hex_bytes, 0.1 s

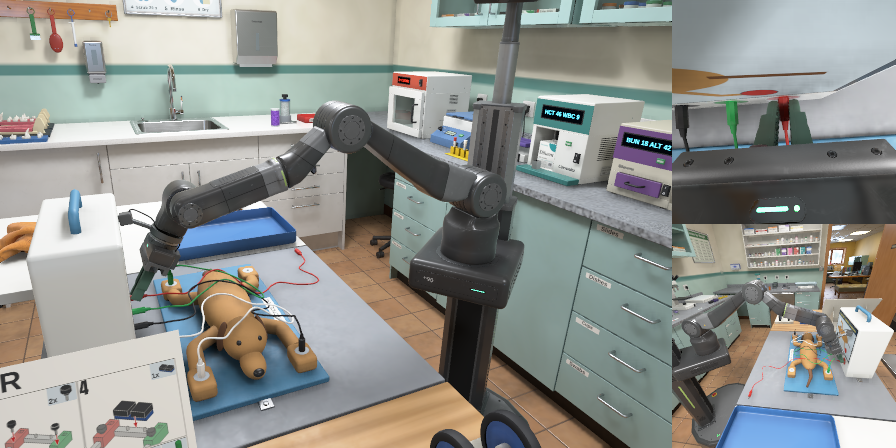R -413 513 916, -45 87 -22, -43 0 90, 11. Base. Camera 583, 1 35 94, 100 -2 0

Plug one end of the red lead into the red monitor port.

800800800800800800C32800800800
